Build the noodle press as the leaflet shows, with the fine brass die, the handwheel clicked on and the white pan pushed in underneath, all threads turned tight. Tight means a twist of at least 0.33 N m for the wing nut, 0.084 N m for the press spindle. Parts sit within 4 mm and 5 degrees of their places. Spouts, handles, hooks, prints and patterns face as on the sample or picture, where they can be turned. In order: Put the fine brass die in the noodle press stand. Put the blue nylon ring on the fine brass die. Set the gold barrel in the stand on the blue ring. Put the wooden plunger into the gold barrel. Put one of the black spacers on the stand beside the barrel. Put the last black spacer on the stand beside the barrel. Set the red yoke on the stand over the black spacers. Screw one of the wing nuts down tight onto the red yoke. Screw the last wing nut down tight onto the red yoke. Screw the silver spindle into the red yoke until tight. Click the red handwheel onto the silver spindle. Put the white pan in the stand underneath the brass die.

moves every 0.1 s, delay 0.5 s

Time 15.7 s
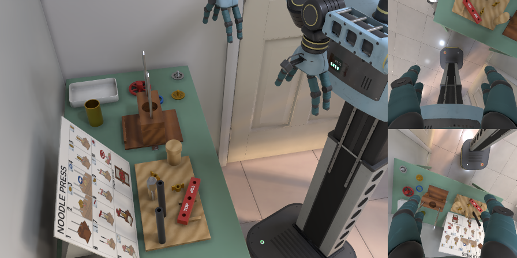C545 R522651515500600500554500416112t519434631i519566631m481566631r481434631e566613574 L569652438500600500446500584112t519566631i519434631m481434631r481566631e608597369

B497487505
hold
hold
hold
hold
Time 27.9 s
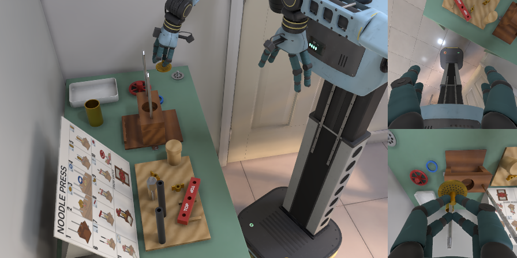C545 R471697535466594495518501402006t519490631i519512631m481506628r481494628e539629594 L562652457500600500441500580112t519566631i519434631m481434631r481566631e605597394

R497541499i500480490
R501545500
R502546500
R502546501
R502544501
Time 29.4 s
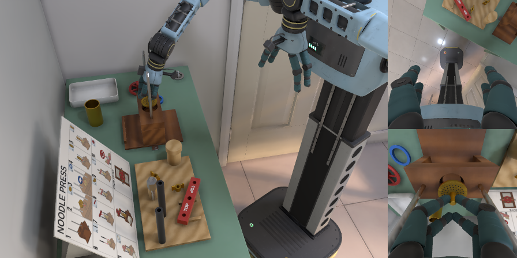C545 R457725519466594494519500402006t519490631i519512631m481506628r481494628e520642577 L562652457500600500441500580112t519566631i519434631m481434631r481566631e605597394

R502513501
R501512501
R501511500499500501500
R502510500
R502510500
R502509500
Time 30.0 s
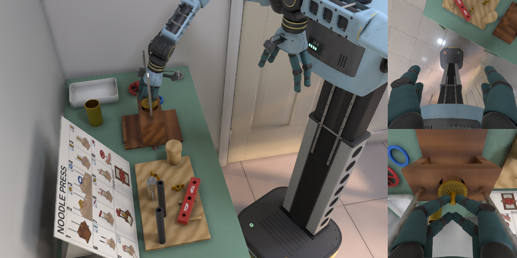C545 R457728520467594493520500402006t519490631i519512631m481506628r481494628e520643577 L562652457500600500441500580112t519566631i519434631m481434631r481566631e605597394

R501509500
R502507500
R502505500
hold
hold
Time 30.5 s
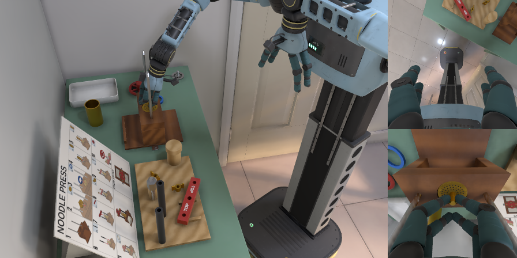C545 R457733520466594492520499402006t519490631i519512631m481506628r481494628e519644576 L562652457500600500441500580112t519566631i519434631m481434631r481566631e605597394

hold
hold
hold
R501500500
hold
hold
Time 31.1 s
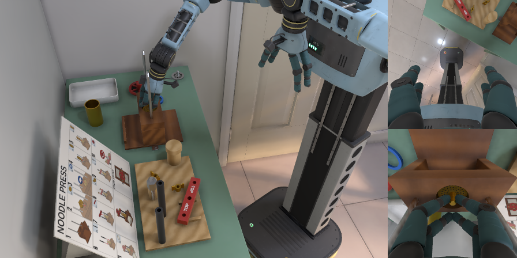C545 R457736520466594492520499402006t519490631i519512631m481506628r481494628e519646575 L562652457500600500441500580112t519566631i519434631m481434631r481566631e605597394

Rt500508497i500484493m500491496r500509496
Rt500503499i500495498m500497499r500503499
Rt500499500i500501500m500501500r500499500
Rt500497500i500503500m500503500r500497500
Rt500495500i500505500m500505500r500495500
hold
Rt500497500i500502500m500504501r500496501
R502499500t500498500m500505501r500495501
Rm500505501r500495501
Rm500504501r500496501
Rm500503501r500497501
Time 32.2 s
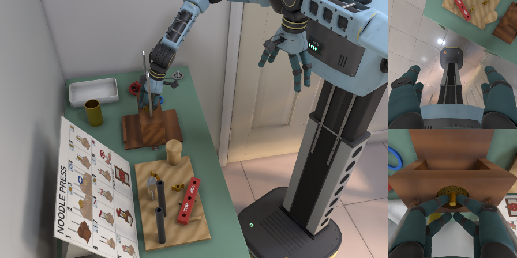C545 R457736520466594492520499402015t519485631i519517631m481510629r481490629e519646575 L562652457500600500441500580112t519566631i519434631m481434631r481566631e605597394

Rr500498501
hold
hold
R501496500
R501491500
R501479500
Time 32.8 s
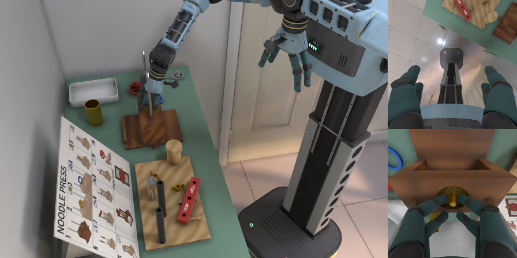C545 R457736520466594492520499402018t519483631i519517631m481517631r481483631e519646575 L562652457500600500441500580112t519566631i519434631m481434631r481566631e605597394

R502467499
R502454499
R502446499
R502442500
R501441500
R501441500
R502442500i500499500r500501500
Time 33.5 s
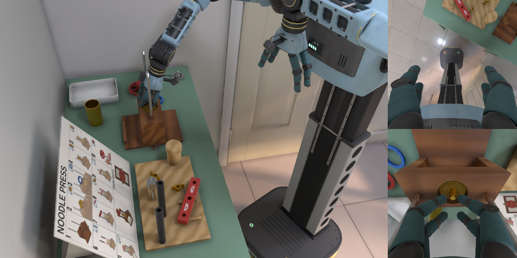C545 R457729520466594492520499402018t519483631i519517631m481517631r481483631e520642578 L562652457500600500441500580112t519566631i519434631m481434631r481566631e605597394

R509449501i500499500r500500501
R518460504r500501500
R530483511500501500500t500504499i500494498m500495499r500506498
R537506520500501501500t500499500i500499500m500501500r500501500e525489522
R535528530t500504499i500494498m500495498r500506498e529490523
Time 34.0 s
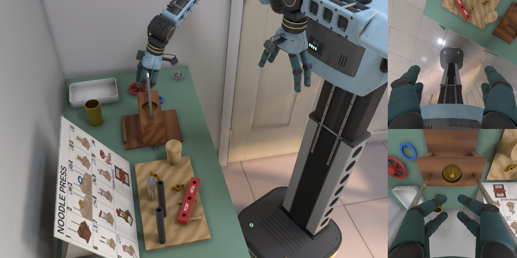C545 R457705520466594492520499402018t519483631i519517631m481517631r481483631e524636583 L562652457500600500441500580112t519566631i519434631m481434631r481566631e605597394

R526542537t500499501i500502501m500501501r500499501
R514549542500501500500t500503499i500497499m500496499r500504499
R504553544t500499501i500502501m500502501r500498501
R496553545t500500501m500501501
R491553544t500499501r500499501
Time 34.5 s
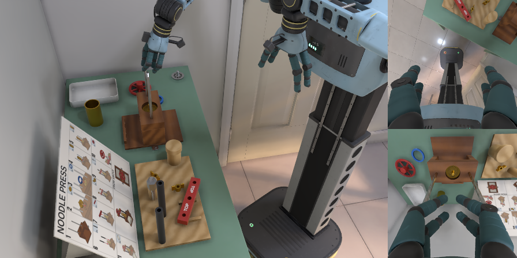C545 R467696524465593493519499402014t519484631i519514630m481515630r481486630e533631590 L562652457500600500441500580112t519566631i519434631m481434631r481566631e605597394

R488553543500501501500t500504498i500495498m500494498r500506498
R485554541t500503499i500498500m500497500r500501500
R484555538501501502500t500506498i500493497m500493497r500507497
R483557534501501502500t500501501i500500501m500500501r500499501
R484558528501502502500t500504498i500493497m500492497r500508497
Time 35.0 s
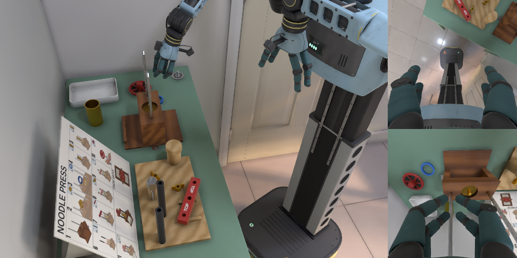C545 R471715540464593493518499402012t519485631i519513630m481514630r481487631e538629593 L562652457500600500441500580112t519566631i519434631m481434631r481566631e605597394

R485556522t500499501i500502502m500501502r500498502
R489546514t500503499i500496498m500496498r500505498
R493533507t500497502i500504502m500503502r500497502
R497518503t500503499i500495498m500494498r500506498
R499507501500501501500t500498501i500504502m500503501r500497501
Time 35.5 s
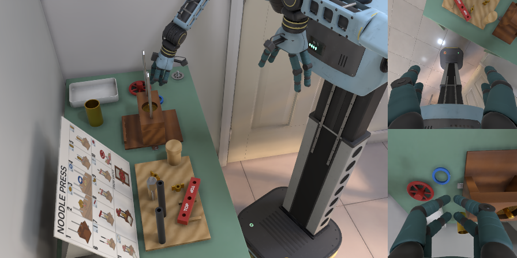C545 R463741558463593493517500402004t519490630i519510629m481510630r481491630e530636588 L562652457500600500441500580112t519566631i519434631m481434631r481566631e605597394

R500501500t500499501i500503502m500503501
Rr500496501
hold
hold
R502501499
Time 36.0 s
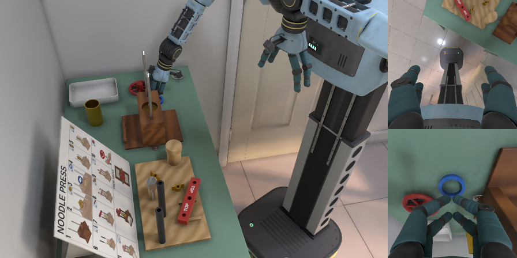C545 R459757563462592494516500401000t519491630i519507629m481507630r481493630e524645581 L562652457500600500441500580112t519566631i519434631m481434631r481566631e605597394

R502503499
R502507500
R502511500
R502513500
R502514499
R502510500501500501500
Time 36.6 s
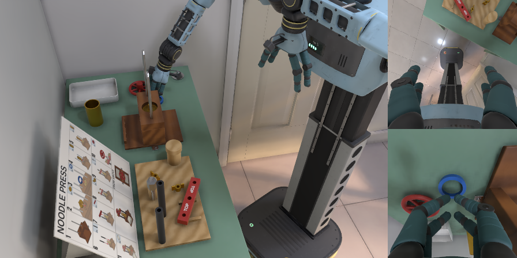C545 R459758563462592494515500401005t519489631i519511631m481511631r481490631e524645581 L562652457500600500441500580112t519566631i519434631m481434631r481566631e605597394

R502507500t500494500i500506500m500506501r500494501
R502503500t500491500i500509500m500509501r500491501
Rm500508500r500492500
Rt500493501i500508501
Rt500493501i500509502
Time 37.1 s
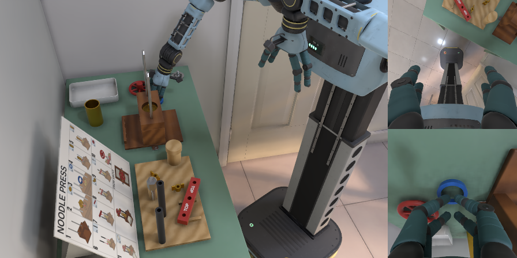C545 R459763563462592494515500401006t519489631i519511631m481511631r481489631e522649578 L562652457500600500441500580112t519566631i519434631m481434631r481566631e605597394

Rt500493501i500511502
Rt500492501i500512502
Rt500491501i500514502
Rt500491502i500515503
Rt500490502i500516503
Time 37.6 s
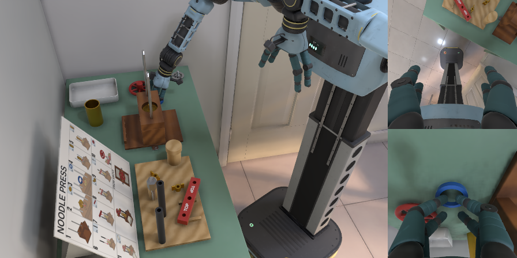C545 R459764563461592495515501401012t518484630i519513630m481519631r481481631e522650578 L562652457500600500441500580112t519566631i519434631m481434631r481566631e605597394

Ri500517503
Rt500489503i500518504
Ri500519504
R501499500t500488503i500520504
R501497500t500487503i500522504
R502490500i500523504
R504480500t501486503i500523504
R507464499500499500500i500525504
R511450497t500485503i500526504
R515440491i500527504
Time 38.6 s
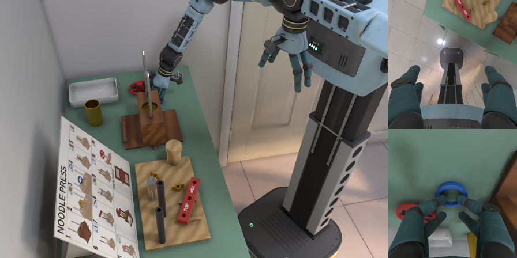C545 R459764563461592495515501401015t518483630i519515629m481519631r481481631e522650578 L562652457500600500441500580112t519566631i519434631m481434631r481566631e605597394

R518437484500499500500t500484503i500528504
R519437475499498500500i500529504e528471523
R519439468t500483503i500529504e526479519
R518441461t499482503i500530504
R517443457500499500500t499481503i500531503
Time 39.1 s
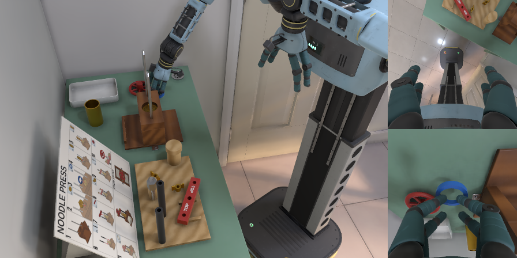C545 R461752563461592495516501401016t519483630i519515629m481519631r481481631e526642583 L562652457500600500441500580112t519566631i519434631m481434631r481566631e605597394

R515445455i500532503
R513446453500499500500t500480503i500533503
R509447452t500479503i500534502
R504447451i500535502
R494450453t500478503i500536502
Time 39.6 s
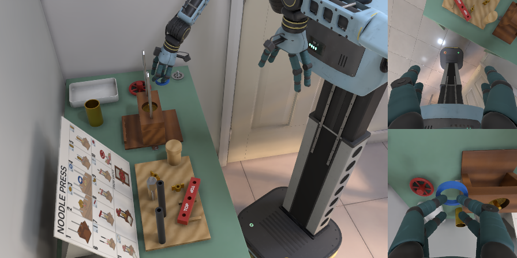C545 R468726551461592494517501402016t519483630i519515630m481519631r481481631e537630593 L562652457500600500441500580112t519566631i519434631m481434631r481566631e605597394

R482454457500499500500t500477503i500537502
R471465464t500476503i500538502
R465481473500499500500
R470502483500499500500t499475503i500540501
R481522491t499474503
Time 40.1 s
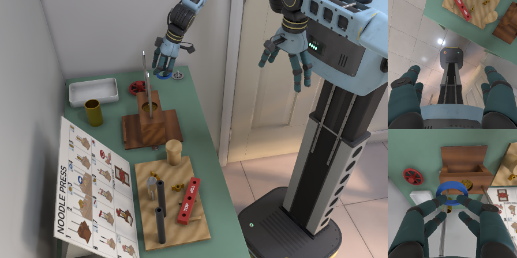C545 R471702530461592494518501402016t519483630i519515630m481519631r481481631e536629592 L562652457500600500441500580112t519566631i519434631m481434631r481566631e605597394

R492536497i500541501
R499543500t500473503i500542501
R502546501t500472503i500543500
R502547501i500544500
R502547500t500471503i500545500
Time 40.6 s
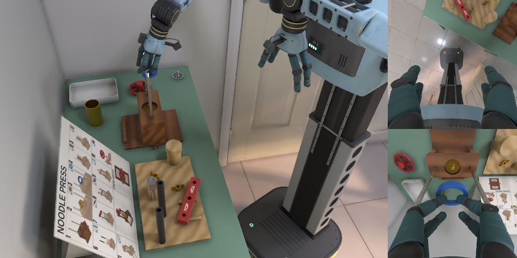C545 R458696519462592494519501402016t518483630i519515630m481519631r481481631e525635584 L562652457500600500441500580112t519566631i519434631m481434631r481566631e605596394

R502545500t500471503i500546500
R502539500t500470503i500547499
R502529501i500548499
R502517500t500469502i500549499
R502508500
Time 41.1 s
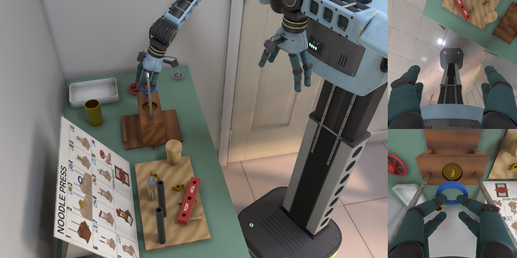C545 R457715519462592494520501402016t519483630i519515630m481519631r481481631e522639580 L562652457500600500441500580112t519566631i519434631m481434631r481566631e605596394

Rt499468502
hold
R502499500t499467502
hold
Rt500466501
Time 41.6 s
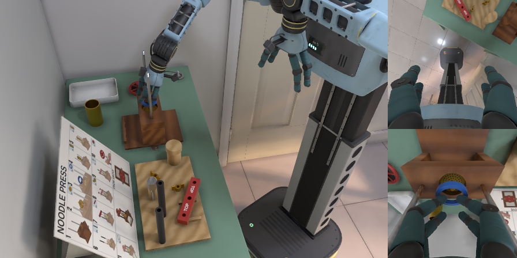C545 R457727519462592493520501402016t519483631i519515630m481519631r481481631e520643578 L562652457500600500441500580112t519566631i519434631m481434631r481566631e605596394

R502500500499500502500
R502501500499500504500
R502503500499500506500
R502505499499500507500
R502507499
R503508499
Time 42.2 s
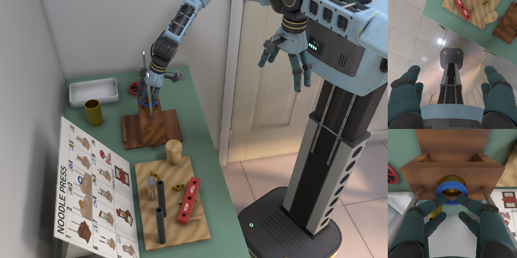C545 R457728519461592493520501402016t519483631i519515630m481519631r481481631e520643578 L562652457500600500441500580112t519566631i519434631m481434631r481566631e605597394

R502509499
R502510500t500466502
R501510500
R502510500
R502508500
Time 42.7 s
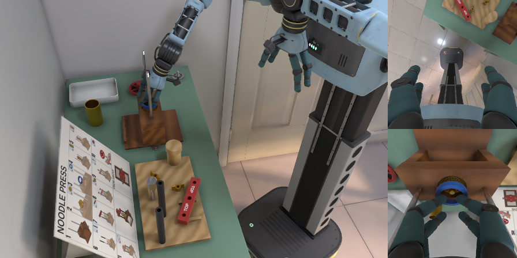C545 R457730519455589492519501402016t519483631i519515630m481519631r481481631e521643578 L562652457500600500441500580112t519566631i519434631m481434631r481566631e605597394

R502505500t499466501
R501502500
hold
hold
hold
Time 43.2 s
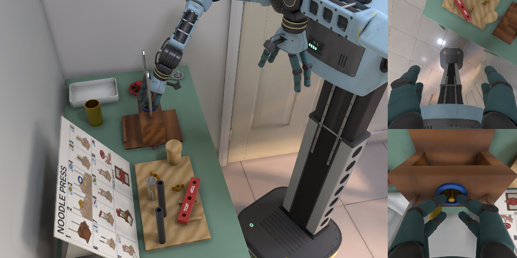C545 R457735519455589492519501402016t519482631i519514630m481519631r481481631e520645577 L562652457500600500441500580112t519566631i519434631m481434631r481566631e605597394

Rt500493501i500513503m500498499r500502499
Rt500502499i500499500m500493498r500507498
Rt500507498i500492497m500488496r500512496
Rt500508497i500489496m500488496r500511496
Rt500507498r500508497
Rt500503499i500495499m500499500r500501500
Rt500501500i500499500m500505502r500496502
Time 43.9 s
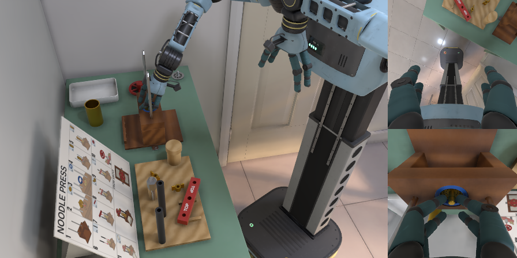C545 R457736519455589492519501402015t518483631i519514630m481519631r481481630e520646576 L562652457500600500441500580112t519566631i519434631m481434631r481566631e605597394

hold
Ri500498500m500503502r500497502
hold
Rt500501500
Ri500499500m500500499r500501500
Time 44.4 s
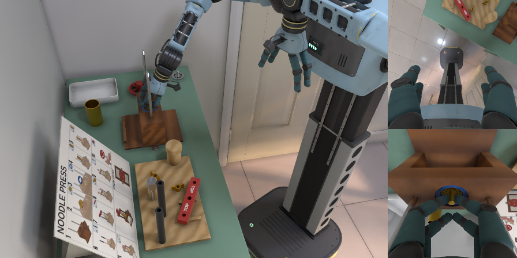C545 R457736519455589492519501402008t518487629i519511629m481507627r481492627e520646576 L562652457500600500441500580112t519566631i519434631m481434631r481566631e605597394

Rm500499499r500501499
Ri500500499
Rt500501500
hold
Ri500499500
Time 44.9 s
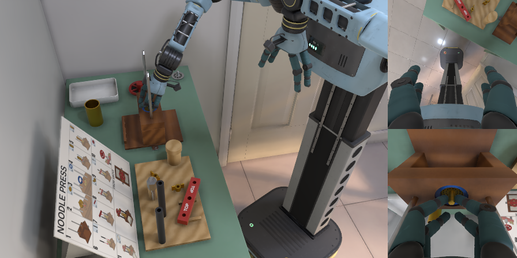C545 R457735519455589492519501402009t518486630i519512630m481511629r481489629e520646576 L562652457500600500441500580112t519566631i519434631m481434631r481566631e605597394

hold
Ri500498500
R502498500t500501499
R502495500
R502486500i500498499
R501473500
R501461500
R501451500t500500501i500501500m500501500r500499500
R502445499t500498501i500503501m500503501r500497501
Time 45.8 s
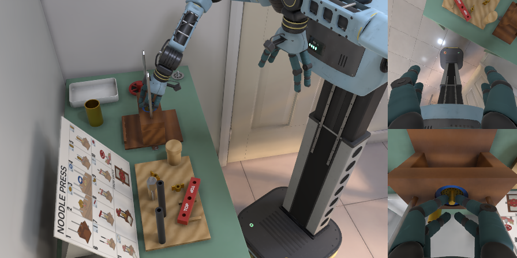C545 R457735519455589492520501402010t518486630i519512630m481511629r481489628e520645577 L562652457500600500441500580112t519566631i519434631m481434631r481566631e605597394

R502442499i500504502m500504502r500496502
R501441499t500498501i500504502r500496502
R501441500i500503501m500503502
R506446502m500502501r500498501
R514454504
